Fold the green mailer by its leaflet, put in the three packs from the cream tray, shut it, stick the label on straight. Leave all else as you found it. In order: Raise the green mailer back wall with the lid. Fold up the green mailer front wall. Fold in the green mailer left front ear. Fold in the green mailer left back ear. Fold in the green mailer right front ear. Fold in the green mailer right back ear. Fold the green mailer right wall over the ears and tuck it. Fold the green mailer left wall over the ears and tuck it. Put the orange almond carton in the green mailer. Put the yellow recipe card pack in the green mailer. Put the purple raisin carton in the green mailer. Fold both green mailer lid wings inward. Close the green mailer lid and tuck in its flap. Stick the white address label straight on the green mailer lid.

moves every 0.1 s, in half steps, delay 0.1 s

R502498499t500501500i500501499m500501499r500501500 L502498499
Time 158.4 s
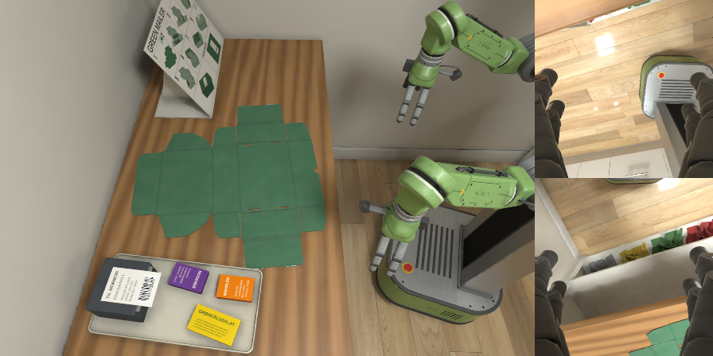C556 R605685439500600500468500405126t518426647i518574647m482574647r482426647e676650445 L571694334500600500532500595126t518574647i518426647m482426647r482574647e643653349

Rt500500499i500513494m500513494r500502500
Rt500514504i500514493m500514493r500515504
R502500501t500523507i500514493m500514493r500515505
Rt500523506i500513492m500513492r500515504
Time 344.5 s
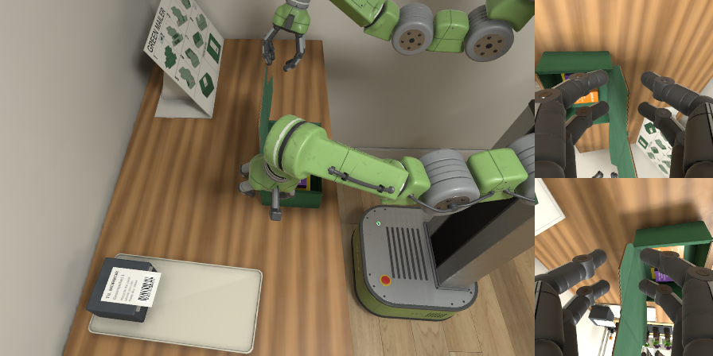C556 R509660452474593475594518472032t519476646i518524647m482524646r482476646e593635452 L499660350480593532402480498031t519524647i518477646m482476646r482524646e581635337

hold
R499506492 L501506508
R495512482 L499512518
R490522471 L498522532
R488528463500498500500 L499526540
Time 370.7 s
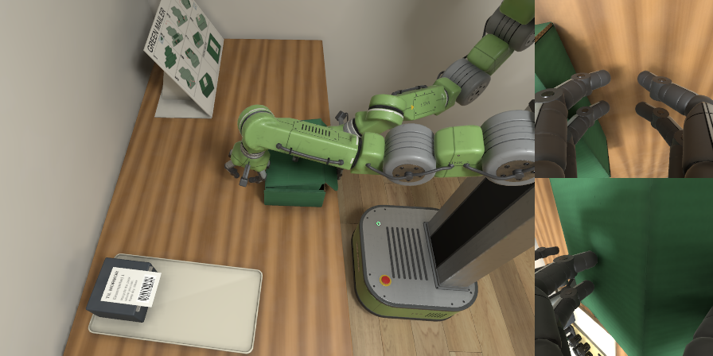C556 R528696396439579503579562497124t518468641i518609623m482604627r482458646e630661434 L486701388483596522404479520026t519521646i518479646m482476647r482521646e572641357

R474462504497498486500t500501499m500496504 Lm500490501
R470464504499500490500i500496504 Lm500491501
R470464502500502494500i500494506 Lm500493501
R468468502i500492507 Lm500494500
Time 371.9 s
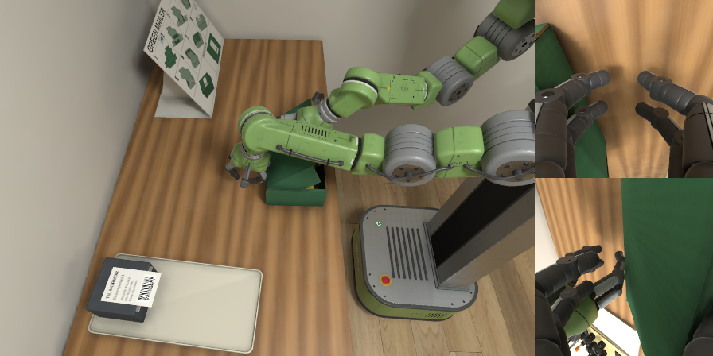C556 R512682397439579502579561497120t518470640i518605626m482606625r482458646e617656428 L486702388484596522404479518026t519521646i518479646m482476647r482521646e572641357

Ri500497502 L500500500m500501500
Ri500499501
R502500500i500499501m500499500 Lm500501499
R508500499500500498500i500496503
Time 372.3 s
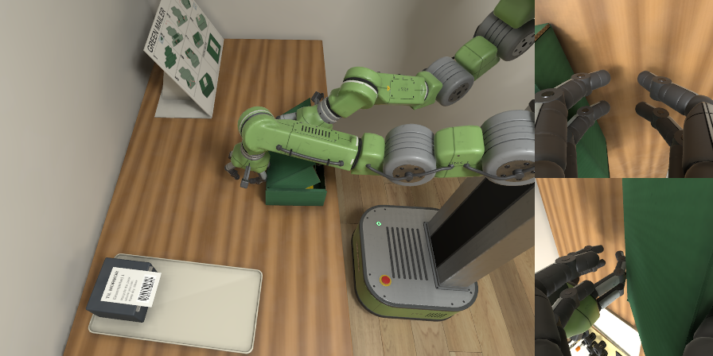C556 R512682397439579502579561497120t518469640i518606626m482608624r482458646e617656428 L486702388483596522404479518026t519521646i518479646m482478647r482521646e572641357

R522498499500500496500i500495505m500498502
R536492498499500492500i500494505m500498502
R548482499499500488500
R552468499499500484500i500500499m500498502 Lm500500501
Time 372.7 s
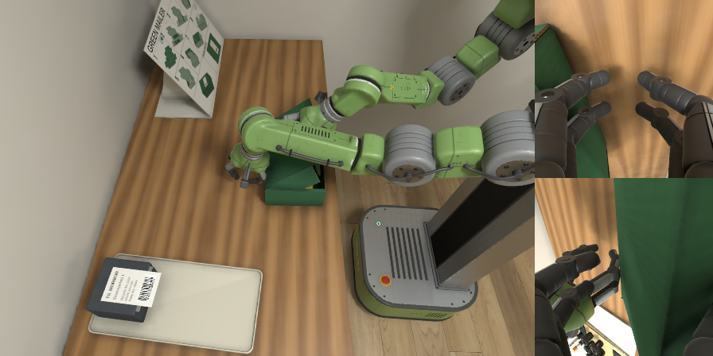C556 R517682397442582502582558497117t518470640i518602629m482604627r482458646e619656429 L486702388483596522404479518026t519521646i518479646m482479646r482521646e572641357

R550452499499500482500i500503497
R540434497501500482500i500504496
R526414498501500480500i500501499
R516408499499500478500
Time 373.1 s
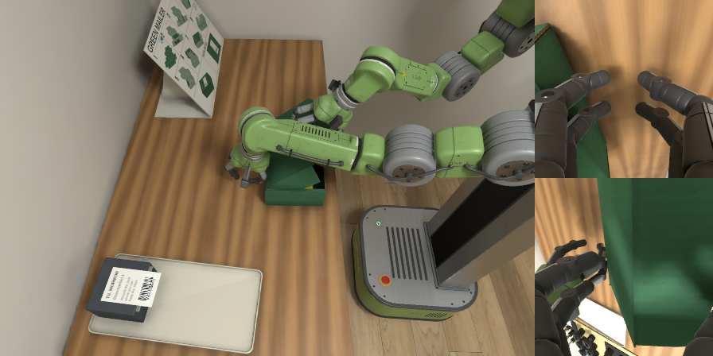C556 R526671397452588502588548497118t518470640i518603628m482603628r482458646e616648427 L486702388483596522404479518026t519521646i518479646m482479647r482521646e572641357

R508422499499500482500 Lm500500499
R506448500499500488500i500501500
R504474500i500500501
Ri500500501
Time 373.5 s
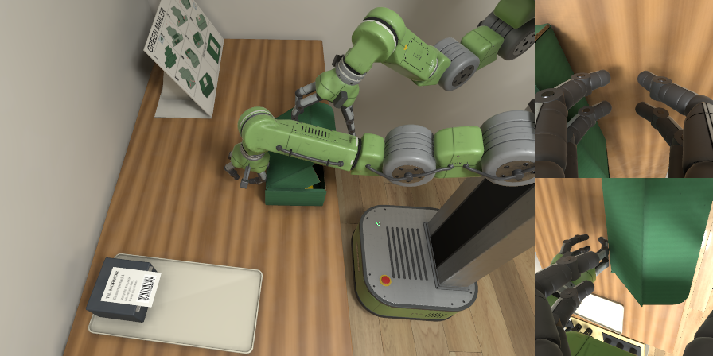C556 R528657396462593501593538496119t518470640i518604627m482603628r482458646e611639425 L486702388483596522404479518026t519521646i518479646m482479646r482521646e572641357

hold
Ri500501499
Ri500502498
hold
R504500500
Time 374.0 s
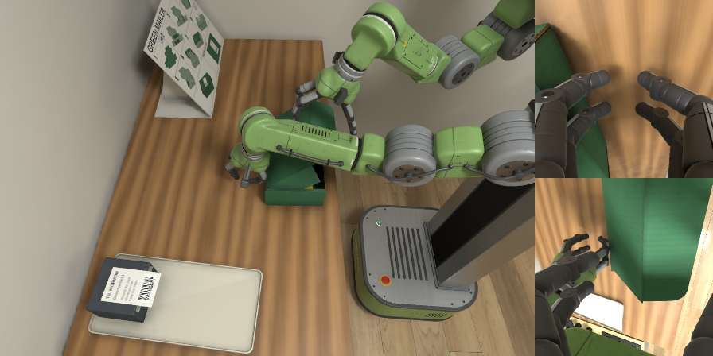C556 R528657396462593501593538496118t518470640i518603628m482603628r482458646e611639425 L486702388483596522404479518026t519521646i518479646m482479646r482521646e572641357

hold
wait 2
Rt500495504i500496503m500490507
Ri500489509m500488509
Rm500487509
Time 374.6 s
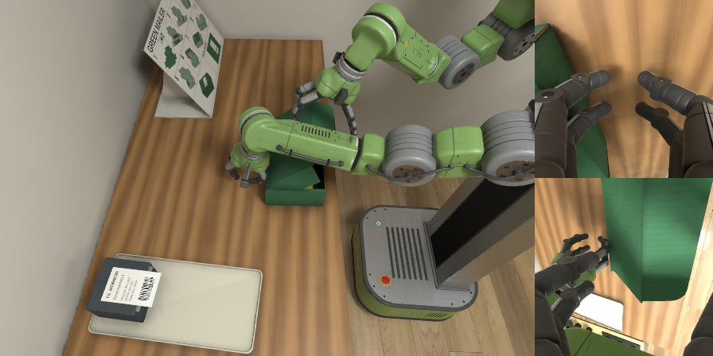C556 R528657396462593501593538496117t518467642i518600631m482599632r482458646e611639425 L486702388483596522404479518026t519521646i518479646m482479646r482521646e572641357

Rt500498501i500491506m500487508
Ri500492506m500486508
Rm500486507
Ri500497502m500486506
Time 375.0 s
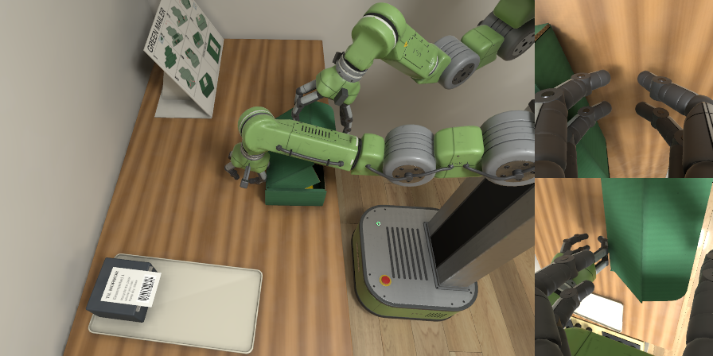C556 R528657396462593501593538496105t518464644i518585642m482583642r482458646e611639425 L486702388483596522404479518026t519521646i518479646m482479646r482521646e572641357

Ri500494503m500486506
Rt500499501i500494503m500485505
Ri500496502m500488503
Rt500499501i500496501
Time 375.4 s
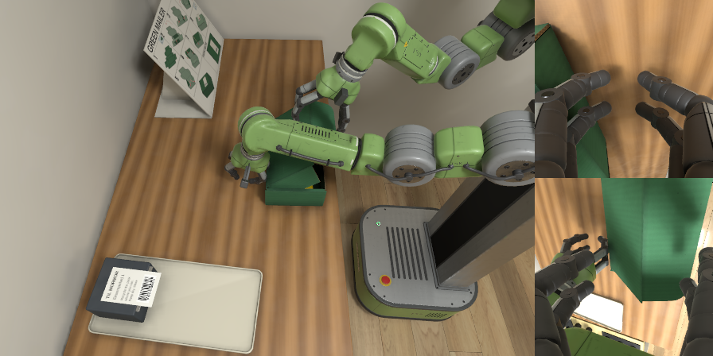C556 R528657396462593501593538496100t518463645i518579646m482566649r482458646e611639425 L486702388483596522404479518026t519521646i518479646m482479646r482521646e572641357

Rt500498501i500496502m500494501
R504502502i500496501m500494500
R512518501500500502500i500495501 L504498500500498500500
R522534503500498502500t500498501m500495500
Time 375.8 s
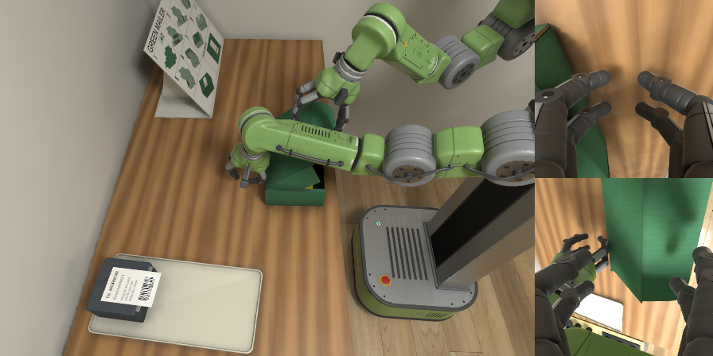C556 R528658397462593501593538496097t518461646i518575647m482557650r482458646e612640425 L486702388483596522404479518026t519521646i518479646m482479646r482521646e572641357

R526546502500498500500i500495501m500495499 L506498502500498500500
R522552505500498496500i500493502m500495500 L506498502500498500500
R510546503499498490500i500493502m500495500
R500536502499500488500i500493501m500495499 Lm500500501
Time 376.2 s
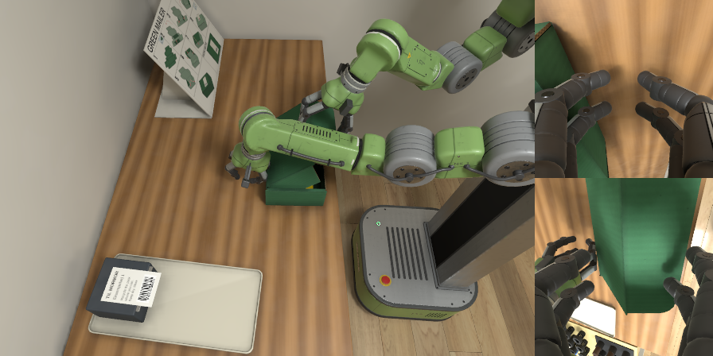C556 R533668397464593501593536498092t518459647i518568649m482551649r482458646e616646427 L487702388483596522404479516026t519521646i518479646m482479646r482521646e573642357

R496530500499500490500
R496530500i500496501m500497499
R498528500i500495501m500496499
R496528500i500495500m500495499
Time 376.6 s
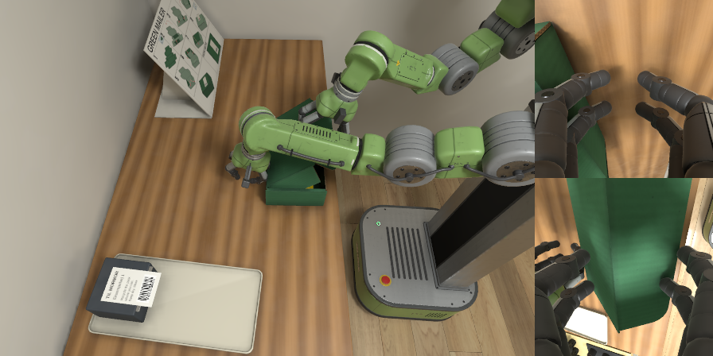C556 R532675397470595500595530498086t518459647i518562650m482548648r482458646e614647427 L486702388483596522404479516026t519521646i518479646m482479647r482521646e573642357

R492528501500500500500m500495499
R488528501502500498500i500497500
R486526501502500496500i500496500
R484524501500500494500 Lm500499499
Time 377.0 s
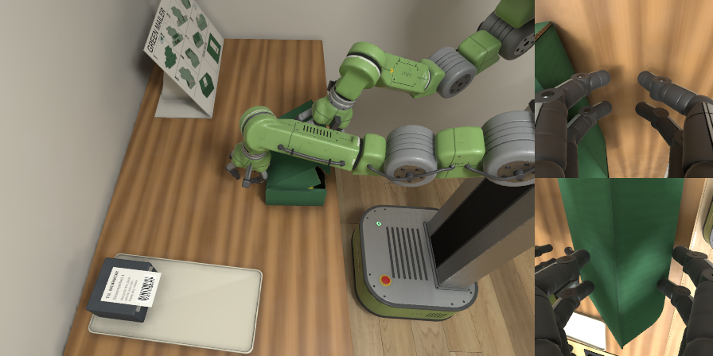C556 R530681397471596501596529498081t518459647i518556650m482545647r482458646e613649427 L487702388483596522404479516026t519521646i518479646m482480647r482521646e573642357

R486520501500500494500i500496499
R490514501500500494500i500496499
Ri500496499
Ri500496499
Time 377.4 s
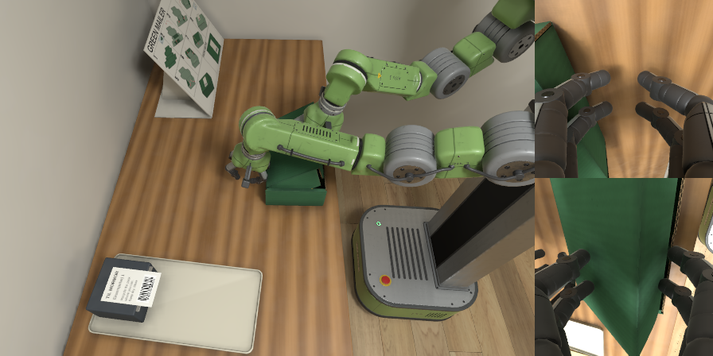C556 R527684397476597500597524498076t518459647i518551649m482546647r482458646e609648426 L486702388483596522404479516026t519521646i518479646m482480646r482521646e573641357

Ri500495499 Lm500498501
Ri500495499
Ri500495499
R502504500500500504500i500495499 Lm500498501
R502510500501500508500i500494499
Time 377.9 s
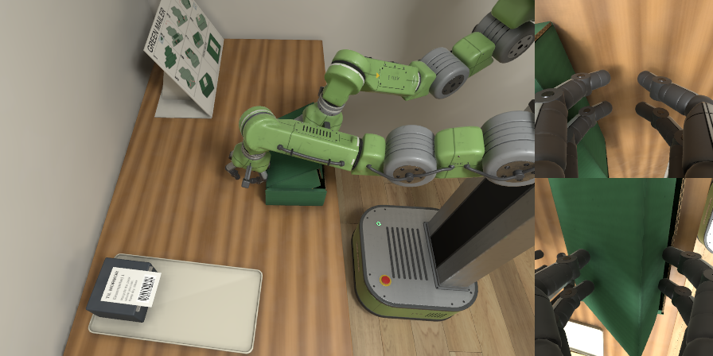C556 R527684397476597500597524498071t518459647i518546648m482545647r482458646e610649426 L486702388483596522404479516026t519521646i518479646m482480646r482521646e573641357

R502516502501500510500i500494499
R504518502501500508500i500493499 Lm500498500
R506520500i500492499m500497500
R508520499500500498500i500492499
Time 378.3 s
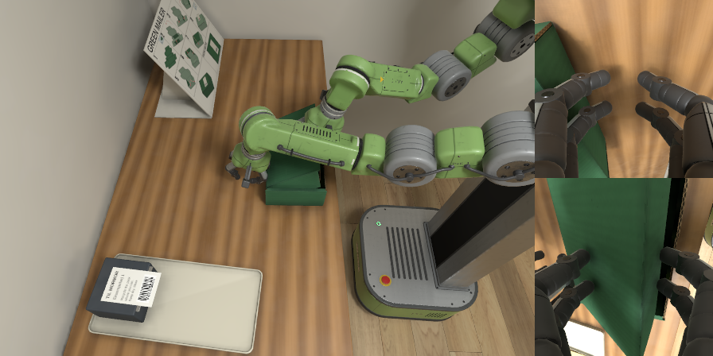C556 R528688397471596501596529498067t518459647i518542647m482544647r482458646e613652427 L487702388483596522404479516026t519521646i518479646m482480647r482521646e573641357

R510516499500500494500 Lm500497500
R510512499500500494500i500500501m500497500r500501501
Rt500502499m500497499r500502501
Rt500503499m500496499r500504502
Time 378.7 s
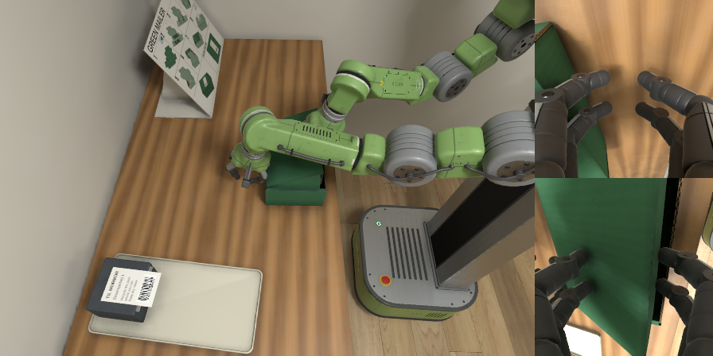C556 R529690397473596501596527498068t518458647i518542647m482543647r482458646e613652428 L486702388483596522403479516026t519521646i518479646m482480646r482521646e573641357

Rt500504499i500497500r500505501 Lm500496501
Rt500505500i500495499r500506501
R504502500500500496500i500494499r500506500
R506504502500500494500
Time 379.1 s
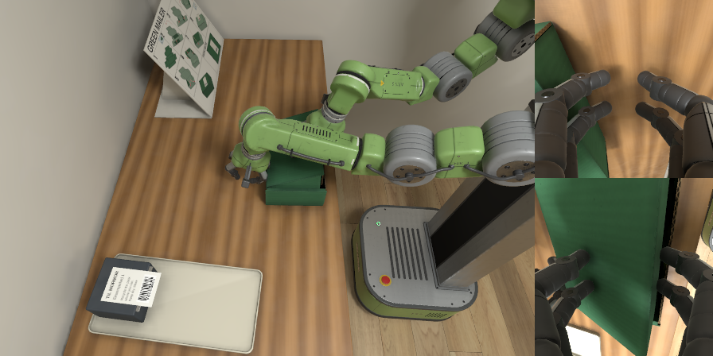C556 R529690397473596501596527498067t518459646i518543647m482543646r482458648e613652428 L486702388483596522403479516026t519521646i518479646m482479647r482521646e573641357

R510504501499500490500
R516506501499500488500
R520510501501498486500
R522520501501498488500 Lm500499500
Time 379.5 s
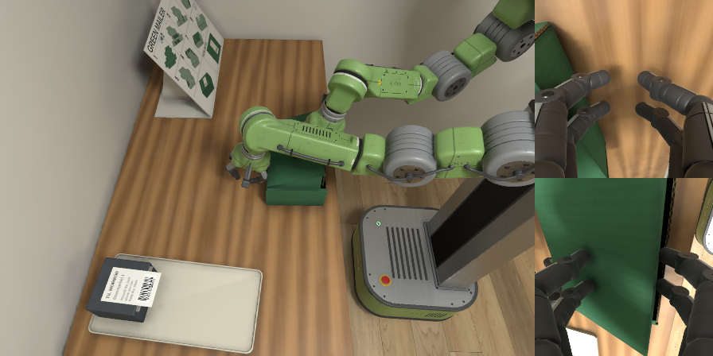C556 R531691397478598500598522498065t518460646i518541647m482542646r482458648e612651427 L486702388483596522403479516026t519521646i518479646m482477647r482521646e573642357

R520526501499500492500t500498500i500501500r500502499
R516530501500500494500t500495501i500503500r500501498 Lm500502499
R512528499t500496500i500503500
R508522499500500496500t500499500i500501500r500504498 Lm500502500
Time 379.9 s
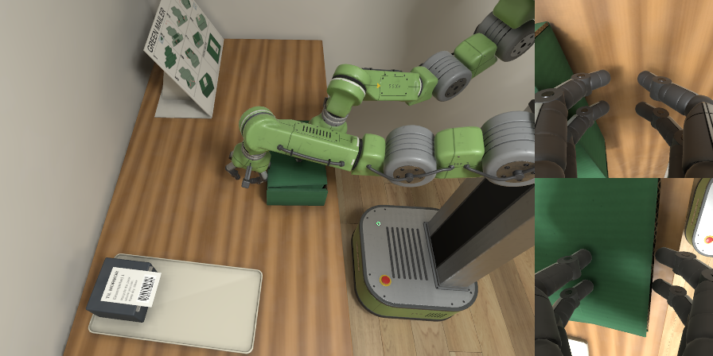C556 R534695397482598500598518499066t518459647i518541646m482539646r482456646e614652428 L487702388483596522404479516026t519521646i518479646m482477647r482521646e573642357

R506516500500500496500t500501500r500507499
R504510500t500502500r500510500
Rt500503500r500508502
Rr500506503
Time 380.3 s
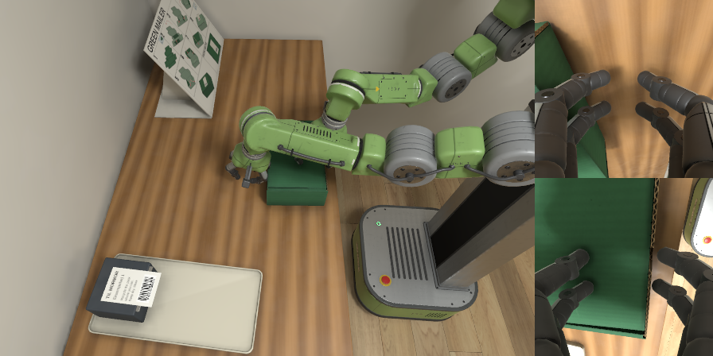C556 R534697397483598500598517499067t519458646i518541646m482539646r482458645e614653428 L487702388483596522404479516026t519521646i518479646m482479647r482521646e573642357

Rt500503500
Rt500500501r500506503
Rt500499500r500505502
R506510500t500503500i500497500m500497501r500503499 L502498498t500503500i500497500m500497500r500503500
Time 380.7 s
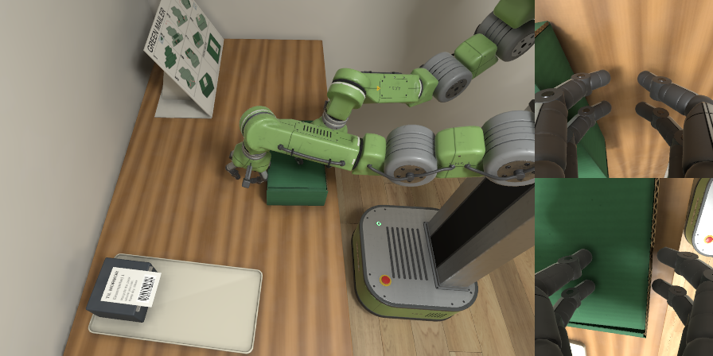C556 R534697397482598500598518498064t519461647i518541646m482539646r482459648e614653428 L487702388483596522404479516026t519521646i518479646m482479647r482521646e573641357

R506506500t500505500i500495500m500495501r500505499 L498488496t500505500i500495500m500495500r500505500
R504498502t500505500i500495500r500505499 L494474492t500505500
R504484502t500505500i500495500m500495500r500505500 L489456489
R502470506t500505500i500495500m500500499r500505500 L489442483500498500500
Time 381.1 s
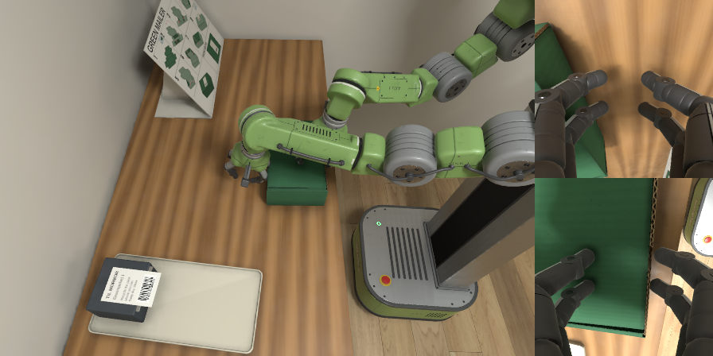C556 R534697397484599500599516498056t519465647i518537646m482535647r482461647e614652428 L486699387483596522403479516035t519526646i518475647m482475647r482525646e572640356

R502456526498500502500t500505500i500495500m500501500r500505500 L491436479498496500500
R501452548496500506500t500505500i500495500r500505500 L496440472498492500500
R500450568497500508500t500506500i500495500r500505500 L511446453498478502500
R499448582495500508500t500506500i500495500r500505500 L528452432496466502500
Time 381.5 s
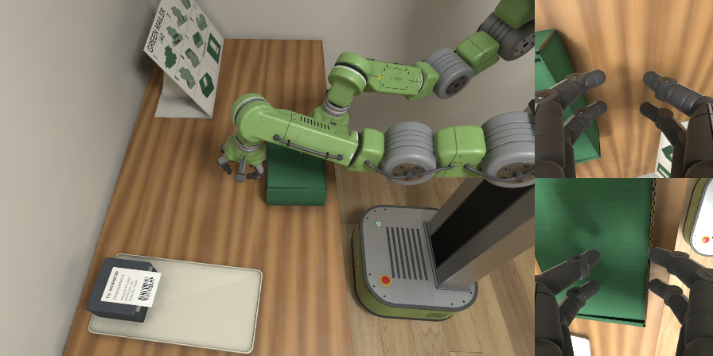C556 R534688404481598498598519498044t519471647i518531647m482536647r482466647e616650432 L483686381481596520403479511036t519526646i518474647m482474647r482526646e572638354

R500454590495504508500t500506500i500495500r500505500 L539458419494458500500
R500466592496510506500t500506500i500495500r500505500 L541458413494452500500
R500478596496518504500t500506500i500495500r500506500 L542460411494450500500
R498484598496522502500t500506500i500495500r500505500 L542462411494452498500
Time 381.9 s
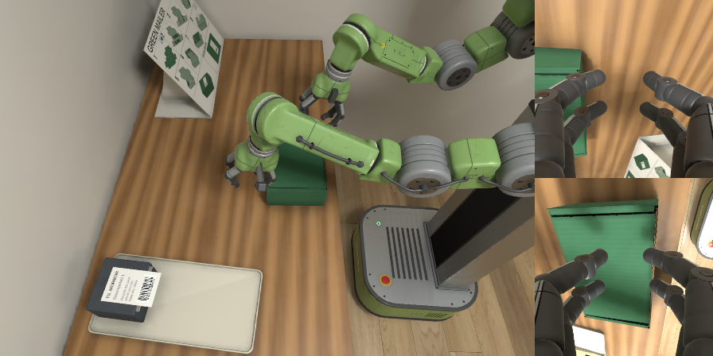C556 R534679423475597495597524493031t519479647i518526647m482536647r482472647e619650438 L491677364475596510405477481036t519526646i518474647m482474647r482526646e580643348

R498488600496522500500t500506500i500495500r500505500 L547464413496452498500
R500490596498522500500t500506500i500495500r500505500 L551468417502452496500
R501490578498518500500t500506500i500495500r500506500 L563478424512454493500
R501492554500512500500t500506500i500495500r500505500 L576486427522456493500
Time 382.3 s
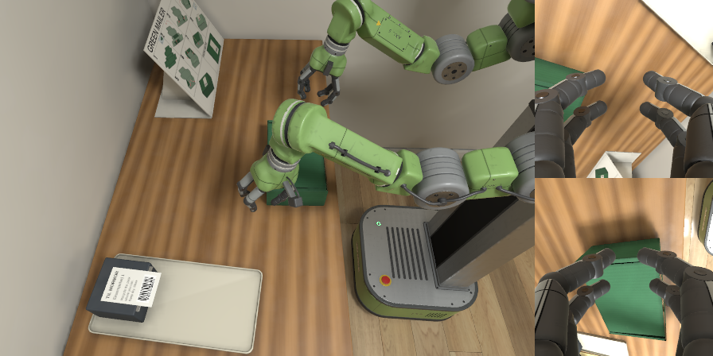C556 R533677444474596496594524477017t519486647i518520647m482536647r482478647e619649442 L501670346474597502416478450037t519526646i518474647m482474647r482526646e587645342

R502494526500506500500t500506500i500495500r500506500 L584490431527458490500
R503498508t500506500i500495500r500506500 L582492433529458490500
Rt500505500i500495500r500506500 L567494446524466492500
Ri500495500r500506500 L548498463516476495500
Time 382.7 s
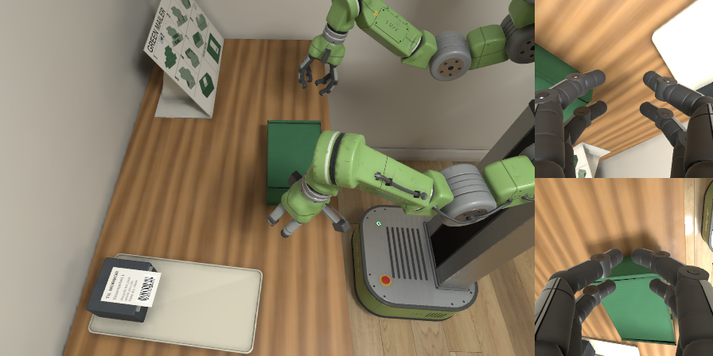C556 R533676449474596496593524473004t519494647i518514647m482536647r482485647e619649443 L517667332476596513435494424037t519526646i518474647m482474647r482526646e598647335

Ri500495500r500506500 L527498482508488495500
Ri500495500r500506500 L510500495
Ri500495500r500506500
Ri500494500r500505500
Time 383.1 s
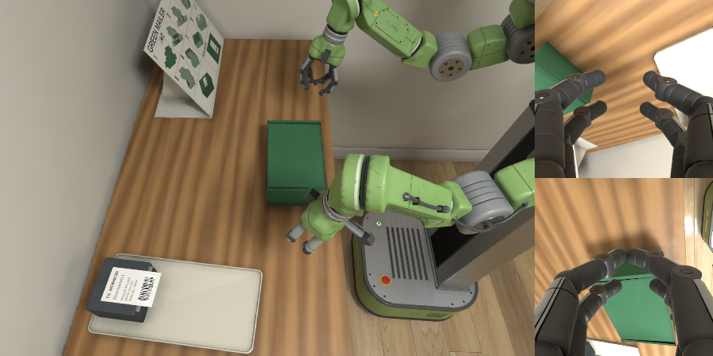C556 R533676449474597496593524473000t519495647i518510647m482536647r482491647e619649443 L521667329477596516441500419037t519526646i518474647m482474647r482526646e600647334

Rt500506497i500492496m500492498r500507496
Rt500509495i500488494m500487497r500510494
R504498500t500501499i500496499m500496500r500501500 L504500500
Rm500497501 L504500500
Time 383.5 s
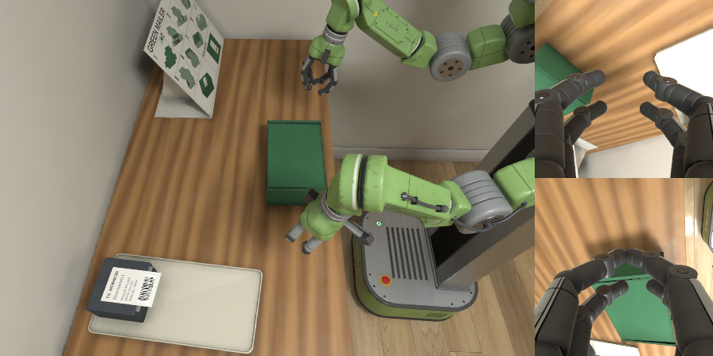C556 R533676449474596496593524473000t519496646i518508647m482528645r482500643e619649443 L522667329478596516441500419037t519526646i518474647m482474647r482526646e600647334

R502498500i500497500m500498502
hold
Rm500495500
Ri500497499m500495500
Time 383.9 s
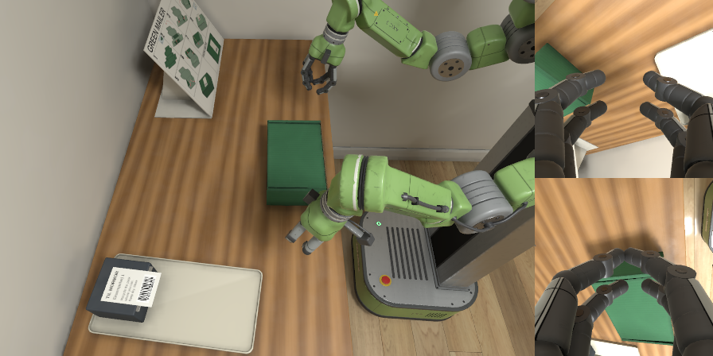C556 R533676449474597496593524473000t519494647i518507648m482526647r482497646e619649443 L522667329478596516441500419037t519526646i518474647m482474647r482526646e600647334

Rm500494500 B501502500
Rm500495500 B503509501
Rm500495500 B505519501
Rm500495500 B508529502
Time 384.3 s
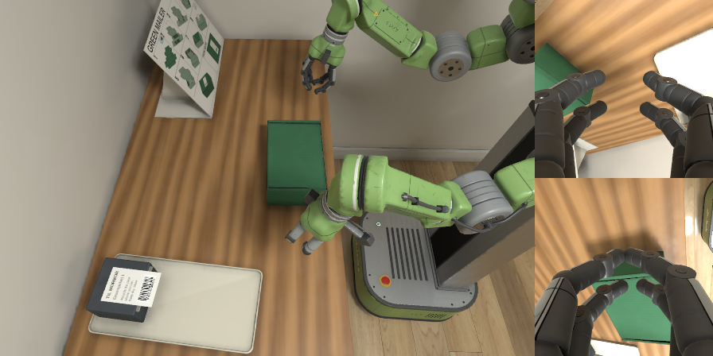C556 R532676447474596496593524473000t519494647i518507648m482520647r482497646e617649440 L521667327477596516441499419037t519526646i518474647m482474647r482526646e599647330

Rm500495500 B511539503
Rm500495500 B513547504
Rm500494500 B515553504
Rm500495500 B517558504
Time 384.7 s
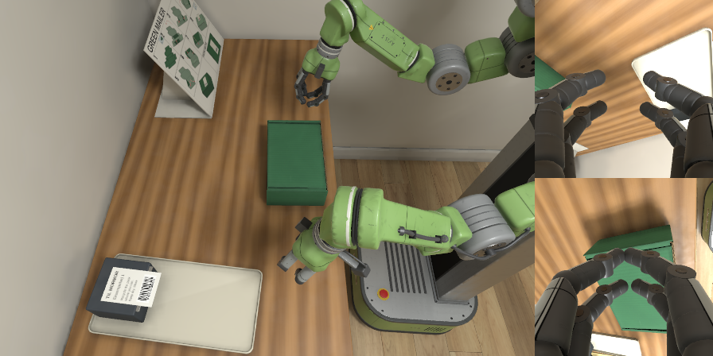C556 R526676428474597496594524474000t519494647i518507648m482514647r482497646e610649421 L516668308477596516442500419037t519526646i518474647m482474647r482526646e593647311

Rm500494500 B518561504
Rm500494500 B518563504
Rm500494500 B517563505
Rt500503499i500494498m500496498r500503499 B517562505
